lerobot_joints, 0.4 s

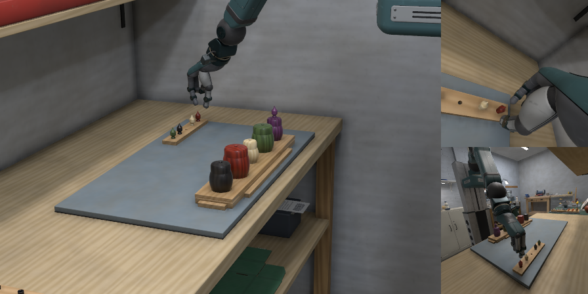R joints 26 87 55 1 0, 696 -293 82, -1 0 -100, 90 -44 -1, 14, tips 15 26 124, 15 68 125, 6 43 74. Torso joints 844. Base. Camera -90 1494 623, 36 -88 -33, -93 -37 -2
{"j1.pos": 26.0, "j2.pos": 87.0, "j3.pos": 55.1, "j4.pos": 1.3, "j5.pos": 0.0, "grip.pos": 15, "thumb_x.pos": 15.3, "thumb_y.pos": 26.2, "thumb_z.pos": 123.8, "index_x.pos": 15.3, "index_y.pos": 68.0, "index_z.pos": 125.3, "middle_x.pos": 6.2, "middle_y.pos": 43.4, "middle_z.pos": 74.1, "t1.pos": 844.4, "forward.pos": 0.0, "left.pos": 0.0, "turn_left.pos": 0.0}

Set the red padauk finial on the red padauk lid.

{"j1.pos": 25.9, "j2.pos": 90.7, "j3.pos": 48.2, "j4.pos": 4.0, "j5.pos": 0.1, "grip.pos": 15, "thumb_x.pos": 15.5, "thumb_y.pos": 26.0, "thumb_z.pos": 123.8, "index_x.pos": 15.3, "index_y.pos": 67.7, "index_z.pos": 125.3, "middle_x.pos": 6.3, "middle_y.pos": 43.5, "middle_z.pos": 74.1, "t1.pos": 844.4, "forward.pos": -0.2, "left.pos": 0.0, "turn_left.pos": 0.0}
